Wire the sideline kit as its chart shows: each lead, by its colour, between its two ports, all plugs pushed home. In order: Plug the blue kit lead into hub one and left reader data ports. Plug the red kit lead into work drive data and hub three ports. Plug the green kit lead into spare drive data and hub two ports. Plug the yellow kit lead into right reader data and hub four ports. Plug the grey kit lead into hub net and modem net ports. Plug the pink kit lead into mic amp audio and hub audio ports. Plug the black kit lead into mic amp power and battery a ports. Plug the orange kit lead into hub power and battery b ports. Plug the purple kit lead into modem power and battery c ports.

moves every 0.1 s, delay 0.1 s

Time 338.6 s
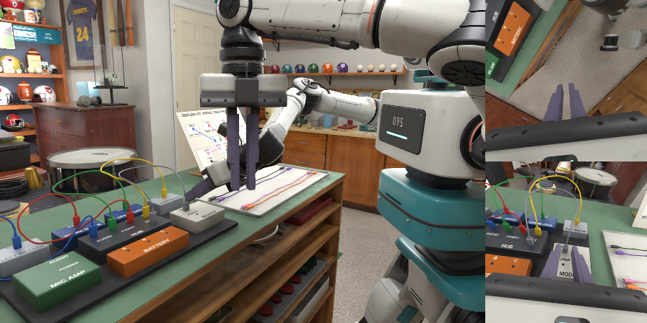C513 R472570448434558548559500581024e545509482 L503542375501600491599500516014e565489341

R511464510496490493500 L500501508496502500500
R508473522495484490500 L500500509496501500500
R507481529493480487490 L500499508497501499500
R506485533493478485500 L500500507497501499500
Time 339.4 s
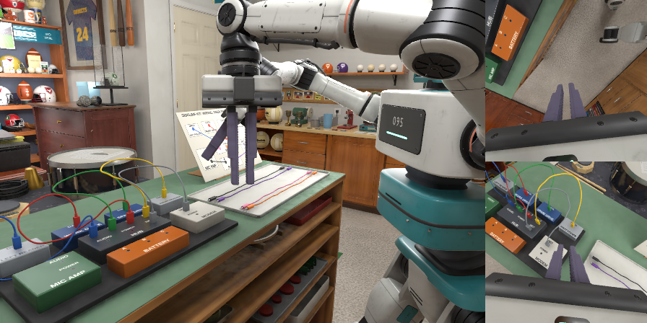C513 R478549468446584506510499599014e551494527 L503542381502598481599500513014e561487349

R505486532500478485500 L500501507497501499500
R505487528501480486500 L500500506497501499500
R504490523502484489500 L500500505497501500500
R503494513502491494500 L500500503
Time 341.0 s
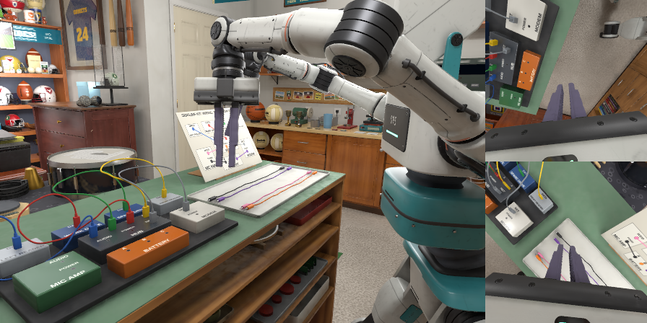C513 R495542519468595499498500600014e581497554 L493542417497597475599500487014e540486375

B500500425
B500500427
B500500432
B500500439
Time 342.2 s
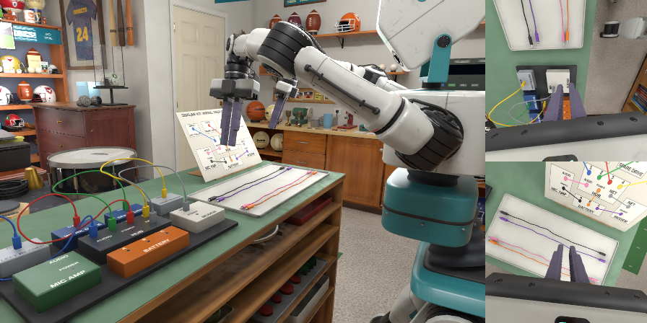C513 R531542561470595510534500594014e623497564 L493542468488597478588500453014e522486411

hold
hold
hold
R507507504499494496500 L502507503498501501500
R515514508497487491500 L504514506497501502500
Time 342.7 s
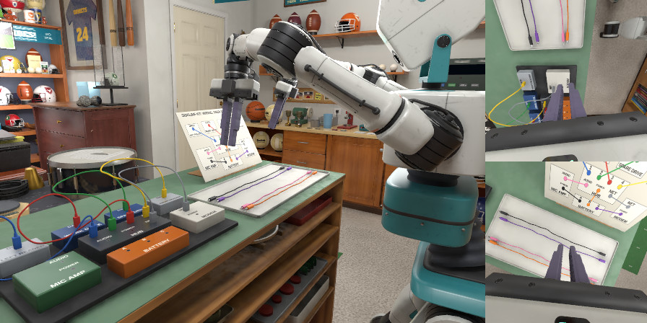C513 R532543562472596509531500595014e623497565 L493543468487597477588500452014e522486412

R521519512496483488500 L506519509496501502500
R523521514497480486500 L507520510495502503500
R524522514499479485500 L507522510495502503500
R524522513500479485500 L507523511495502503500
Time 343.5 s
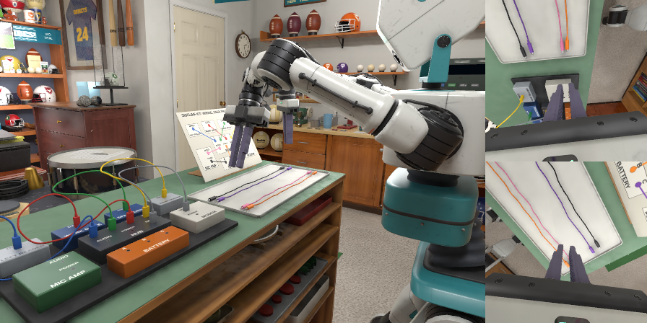C513 R552562574512599503471500596014e618505565 L499562477478591464585500448014e524493427

R524522514506479486500 L507522510496502503500
R524522513507479487500 L507522510496502503500
R525522513508480487500 L507522511495502504500
R525522514508480487500 L507522511495502504500
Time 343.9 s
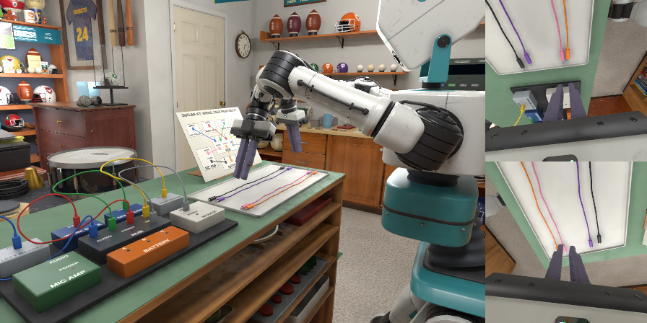C513 R563572580528594521442499582014e619508566 L502571481473587458584500445014e526498436

R524522514509479488500 L507523510496502503500
R523522513510479489500 L507522510496502503500
R521519511510482491500 L507519509496502503500
R518515510508486494500 L505515507497501503500
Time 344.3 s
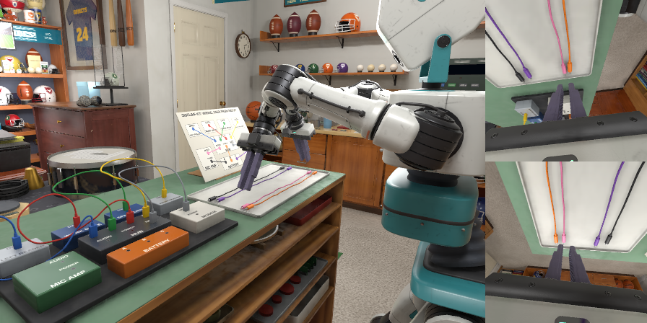C513 R571580586533585541422500563014e622510568 L505580485468583453582499443014e528503443

R510509506504492497500 L503509504
hold
L500500500500501500500
hold
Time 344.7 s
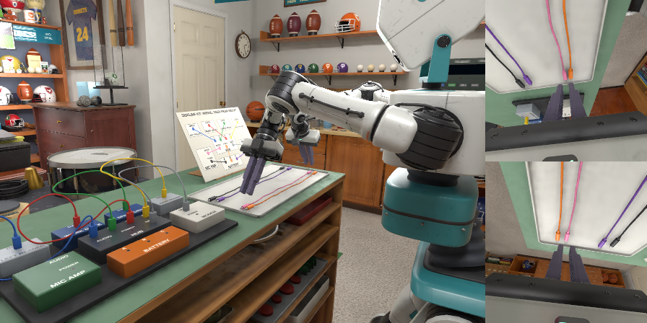C513 R575583588532581549416500555014e625511570 L506583487466581452582500442014e530506447

R500500499500500500500 L500501501500500500496
L503506504
L506511508
L507515511
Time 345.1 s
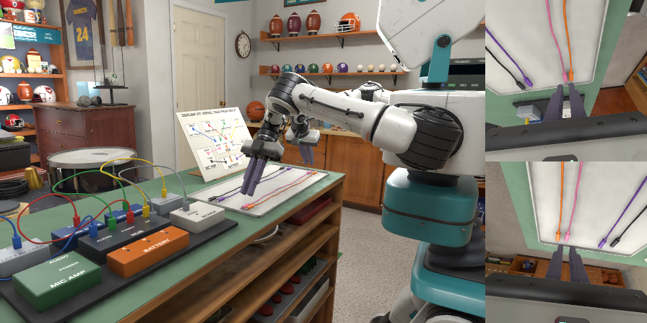C513 R575583588532581549416500555014e625511570 L506585488466581452582500442010e531507448

L506516510
L504514506
L502510502
L500508500500500500500
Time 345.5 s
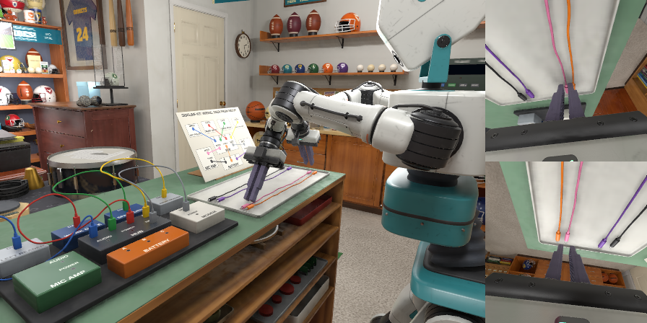C513 R575583588532581549416500555014e625511570 L509591491466581452582500443009e534512453

L500507500
hold
L500502500
L500502500500500500491
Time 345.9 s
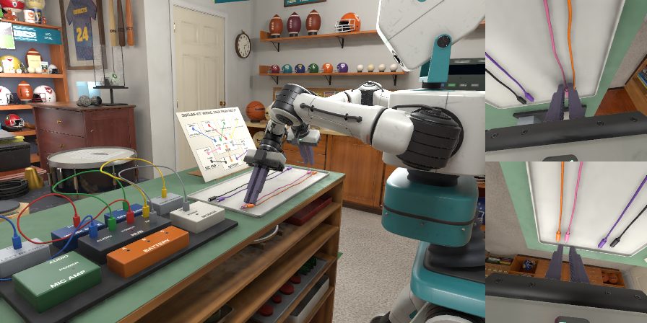C513 R575583588532581549416500555014e625511570 L509593491466581452582500443009e534514453

hold
hold
hold
L500501499
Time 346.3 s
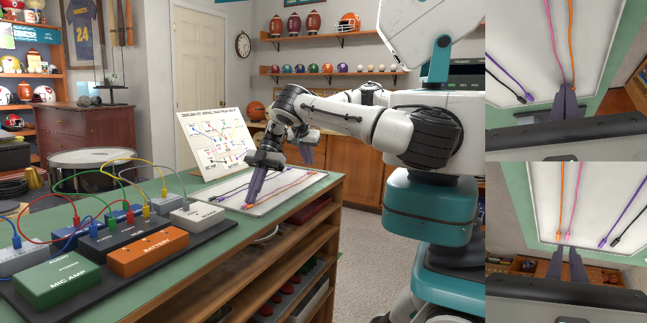C513 R575583588532581549416500555014e625511570 L509593491466581451582500443001e534514453

L500500499
L500499500
L497498502
L494498504
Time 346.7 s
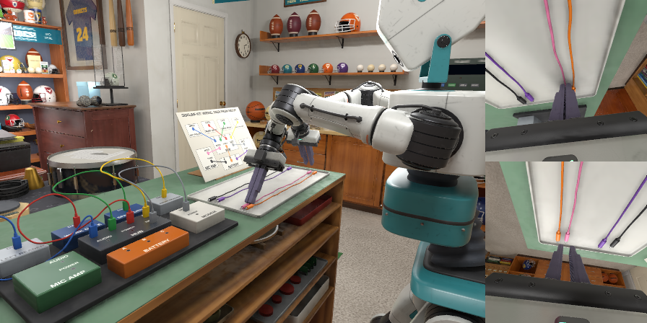C513 R575583588532581549416500555014e625511570 L508593491466581452582500443001e534514453

L493499505
L493501505
hold
L498502501500500500514
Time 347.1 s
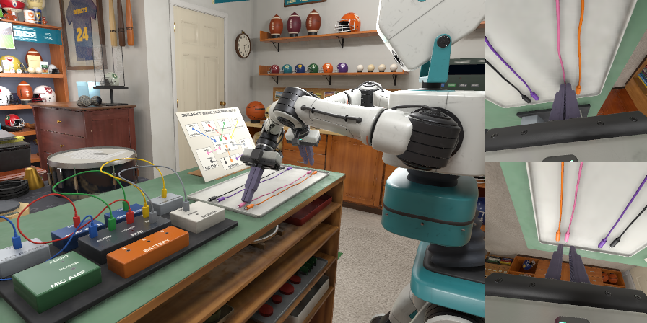C513 R575583588532581549416500555014e625511570 L506593493466581451582500443001e535515455

L500501501500500500509
hold
L500500500
hold
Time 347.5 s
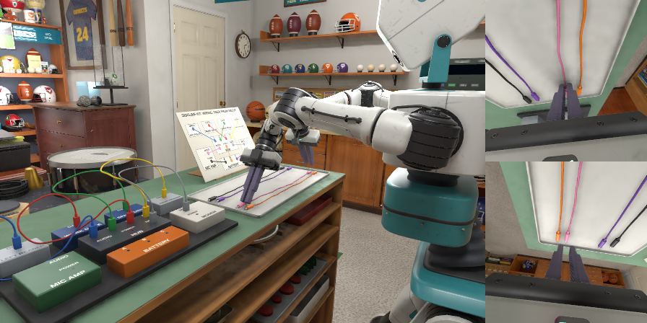C513 R575583588532581549416500555014e625511570 L505593494466581451582500443010e535516455

hold
hold
L499494499
L499488498500500500505
L497483495
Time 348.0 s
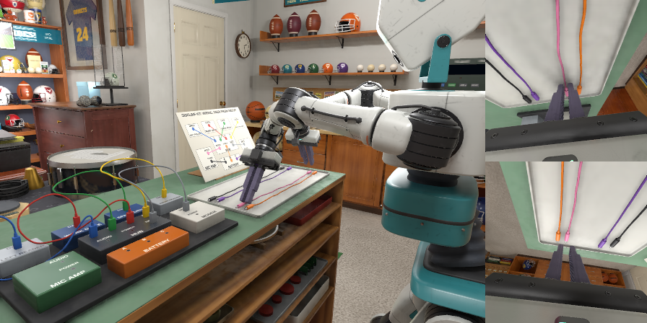C513 R575583588532581549416500555014e625511570 L505591493466581451582500443010e535514454

L495482492e496483492
L493484491
L493487491
L496493494
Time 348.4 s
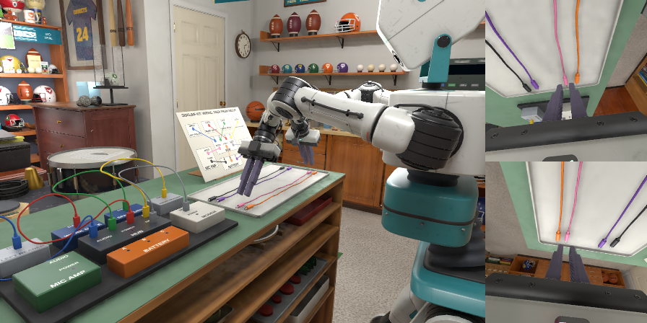C513 R575583588532581549416500555014e625511570 L503585491466581452582500443015e533509451

hold
hold
hold
R500507501500501500500e495499498 L499507499500499500500
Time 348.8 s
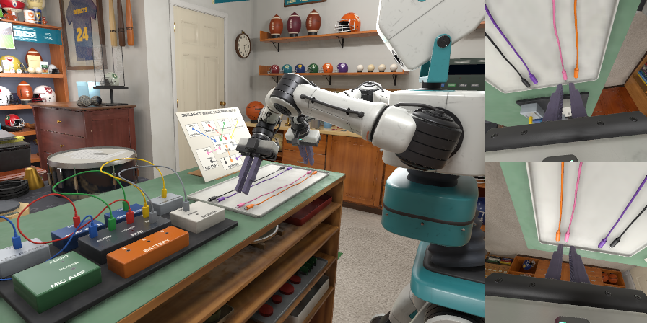C513 R575583588532581549416500555014e625511570 L502583489466581452582500443015e532508450

R500514501501502499500e494503498 L498514499
R499516501501502500500 L498517499501499500500
R500516500500502500500 L499516500501499500500
R501513500 L500513500
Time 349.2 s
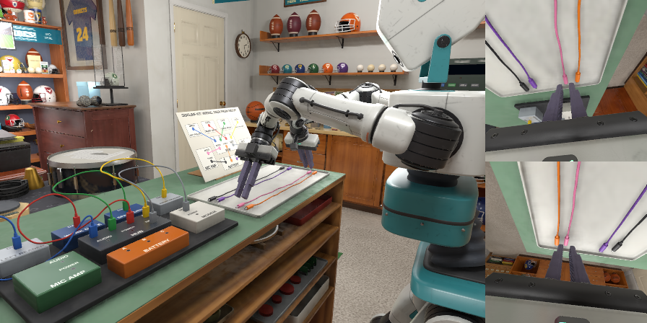C513 R575588588533581549417500556014e623512569 L502588489467581451583500444015e532510450

R500510500 L501510500
R500508500 L500508500
R500506500 L500506500
R500504500 L500504500
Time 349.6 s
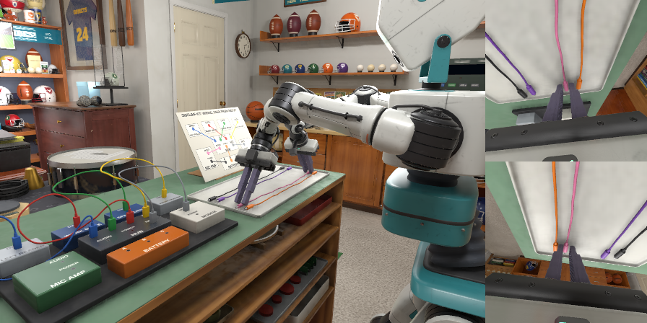C513 R575593588534581548418500557014e622514569 L502593489467581451583500444015e532513451

hold
hold
R500502500500500500485 L500502500500500500485
hold
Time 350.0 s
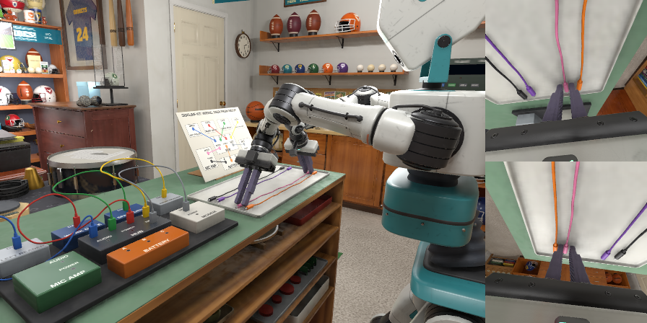C513 R575593588534580549418500557014e622515569 L502593489467581452583500444015e532513451

hold
hold
hold
hold
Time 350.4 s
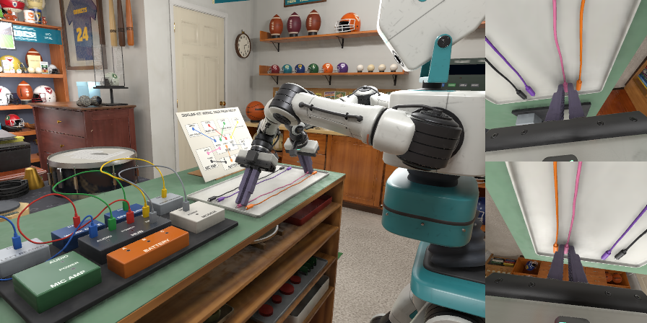C513 R575593588534580549418500557009e622515569 L502593488467581452583501444009e532513451

hold
hold
R498493500498500501500 L500494501501500499500
R496482498496500503500 L500484502503499497500
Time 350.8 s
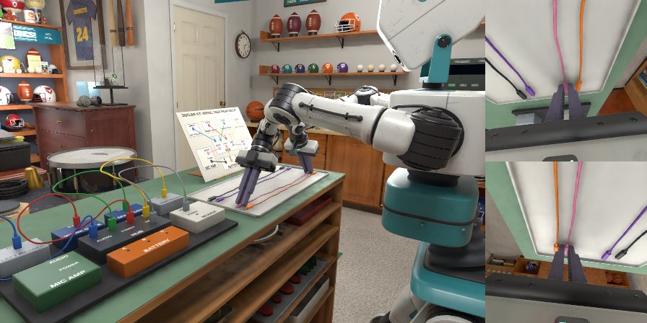C513 R575592588534581548418500557009e622514569 L502592489467581452583500444009e531513450

R492470494494503505500 L499473503506498495500
R487464490492507507500 L498468505509497494500
R479459486489510509500 L493464507512495492500
R473456483488513511500 L490463508515492490500
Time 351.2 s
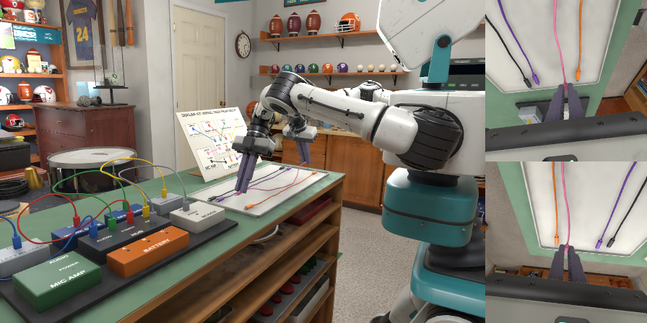C513 R571580585530588537422499563009e624510569 L501581490475588460585501447009e529507446

R471455482488515512500 L489461508517491490500
R470457481489516512500 L488461509518491491500
R470463481491517512500 L488463510518490491500
R471470481493519511500 L487467510517489492500
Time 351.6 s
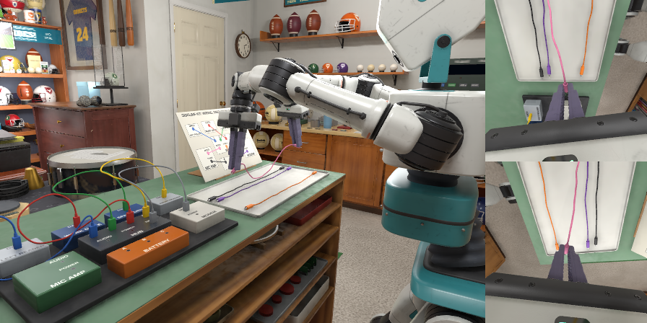C513 R558561576519597515439500579009e620504566 L496564494492598482591500459009e525500435

R471478482495521510500 L487473511516487494500
R471483483496522509500 L486477511515485496500
R471485483497522509500 L486480512514483497500
R471485482498522509500 L485482512514482497500
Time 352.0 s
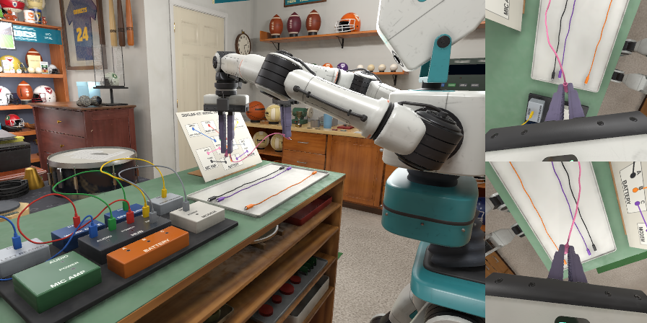C513 R545551568508600502467500594009e614501561 L490552499501600506598500479009e522498429

R472485482499522510500 L485483512514483498500
R472485482499522510500 L485483511514483500500
R475487484500519508500e494490491 L488484510513485500500
R480489487500516507500 L490487508510488500500
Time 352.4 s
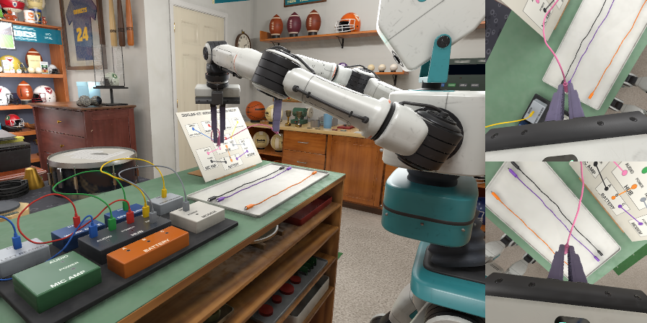C513 R534545560494600500500500600009e610498557 L484545504498596526600500505009e520496422

R488493493500509504500 L494493505506493500500
hold
hold
hold
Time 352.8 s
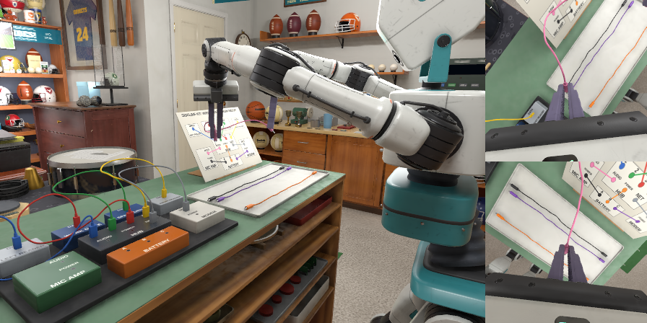C513 R529542557490599501511500599009e609496554 L482542505496594533599499514009e519496418

hold
hold
hold
hold
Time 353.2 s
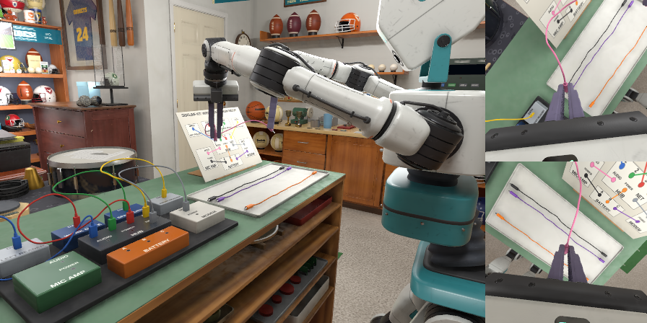C513 R529542557490599501511500599009e609496555 L482542505496594533599500514009e519496418

hold
hold
L500501500
B501500503
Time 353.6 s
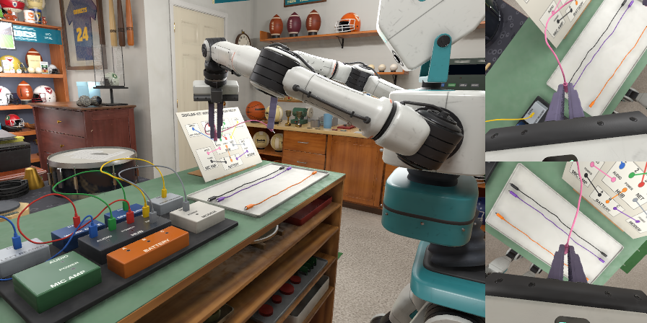C513 R529542557490599501511500599009e609496555 L482542505496594533599500514009e519496418

B502500511
L500500499 B504500523
R499500499 B507500535
L499500498 B509500545
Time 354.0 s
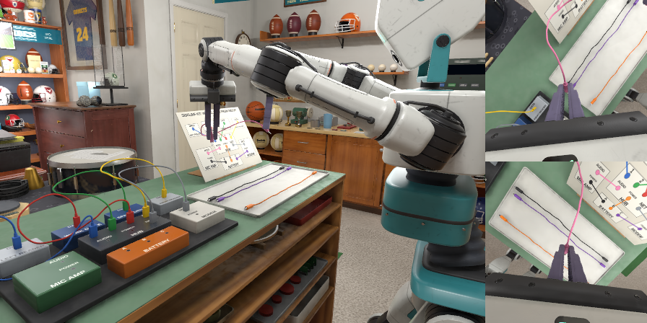C513 R521542552490599500504500600009e600496554 L477542496493594533598500520009e519496412

R498501499 L499500499500499500500 B511501554
L499500499 B512501563
B514501569
R500500499 B515501574
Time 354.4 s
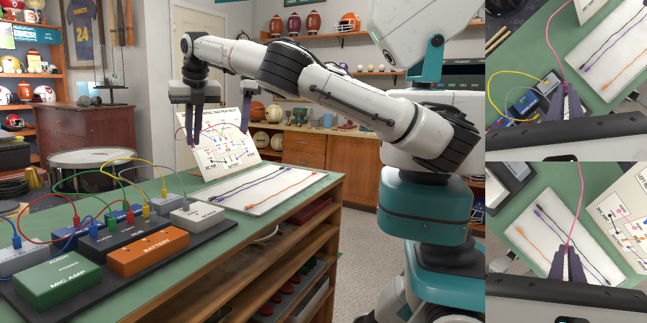C513 R501543535490599498488500599009e582496550 L466543473488594531593500536009e521495399

B515501577
R500499499500500501500 L500500499 B515501578
R500499499 B515501576
B514501573
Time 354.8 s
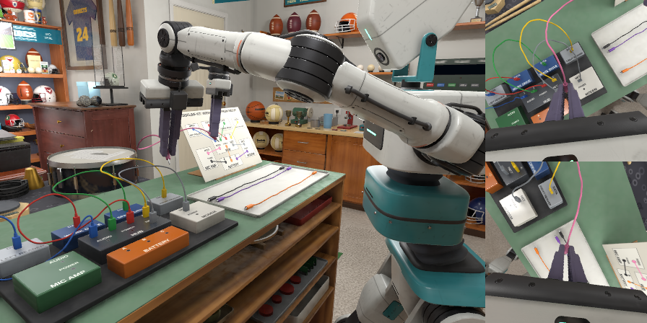C513 R477542504490599496466500594009e553496539 L457543437481594528582500557009e528496377

B513501568
B512501562
L501499501 B511500554
R500500501 B509500544
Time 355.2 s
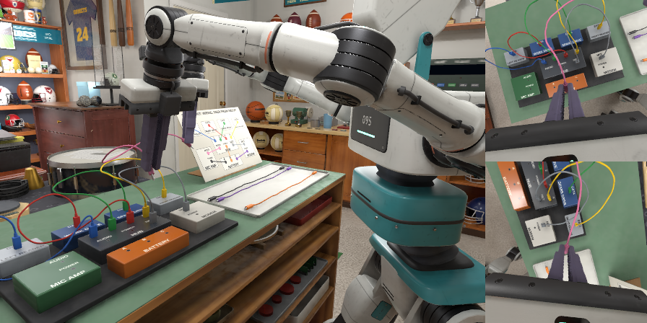C513 R463542475491599494448500585009e529496523 L457543405476594524569500572009e539496360

R500500502 B507500533
L500500501 B504500522
R501499501 L500500501 B502500510
R501499502 L500500502499501500500
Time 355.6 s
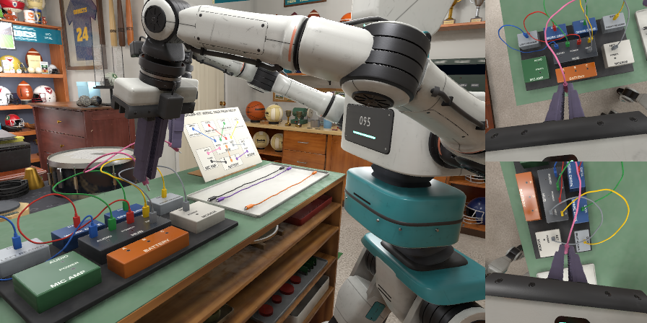C513 R458543461491599494440500580009e518496514 L459543391474594521563500578009e545495352

hold
L500500501500500500500
hold
hold
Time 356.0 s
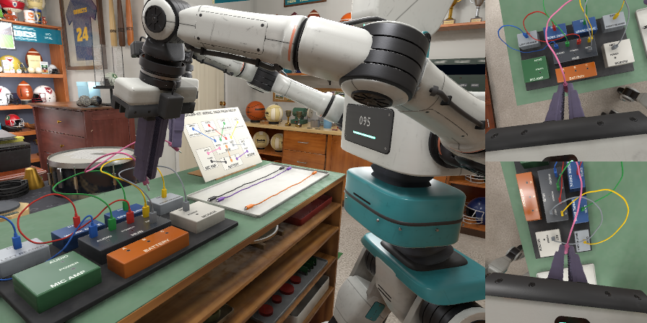C513 R458542462491599493440500580009e518496514 L459543391474594521563500578009e545495352

hold
R498502493498504502500 L486506499503496504500
R496504485497509505500 L471512497507491509500
R495507479496512506500 L460517496509487513500
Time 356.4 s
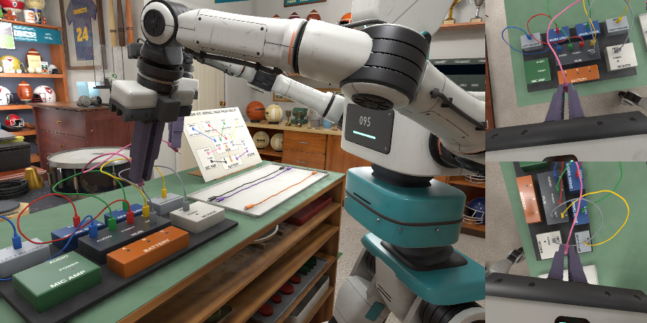C513 R457543459488599492446500584009e518496514 L453545391467592523558500581009e545498351

R494507476496513507500 L454518495510486515500
R494507475496513508500 L451519496509485516500
R494507475496514509500 L451520495508485517500
R494508476497514509500 L456522496507487517500
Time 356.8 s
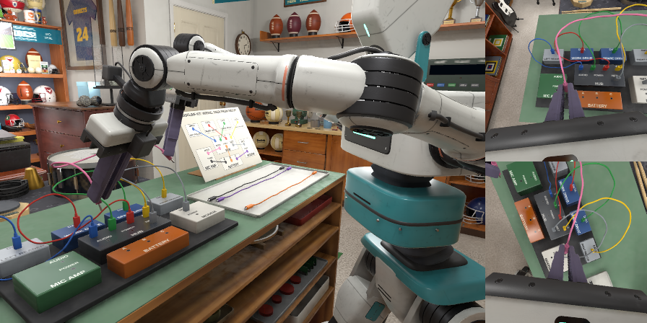C513 R455546448474596490464500593009e518496513 L433553388443578525539500592009e543506349

R494507475497514509500 L463525497506489516500
R494507475498514509500 L473530499505493514500
R494507476498513509500 L483535501504496512500
R494506478499512508500 L490533501503498509500
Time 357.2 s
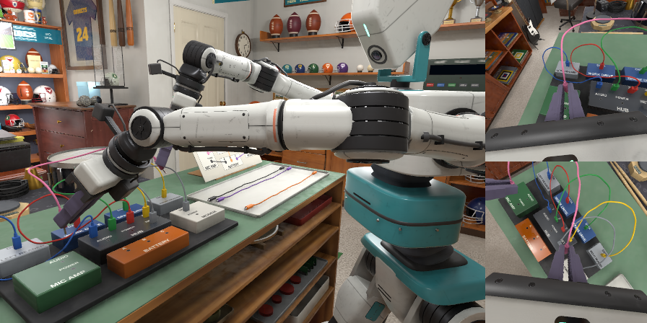C513 R453550437460592493484500599009e518495506 L420566388426563522528500596009e541516348

R495505482499510506500 L495528502502500506500
R497503490499506504500 L498516501501500504500e500506499
L499506501e499500501
R500499501500500500500 L500499501500500500500e499499501
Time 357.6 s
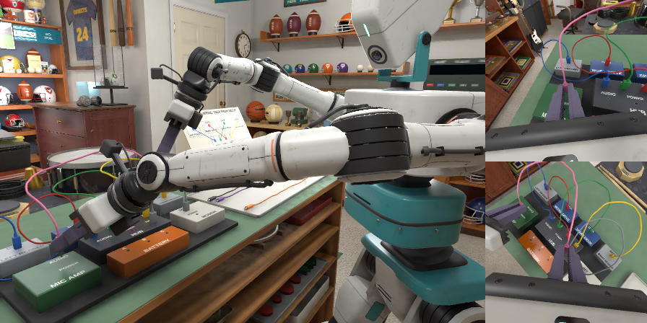C513 R451551432454589497494500600009e518495501 L419574388422558523528500596009e541519347

Le499499501
hold
hold
hold
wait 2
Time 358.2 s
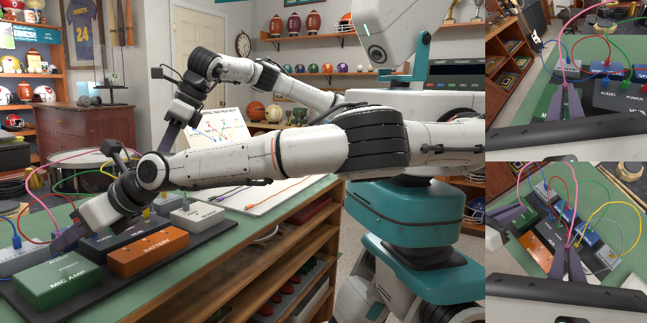C513 R452551432455589497494500600009e518495501 L419574388422558523528500596009e541519348

L499499500
hold
hold
hold
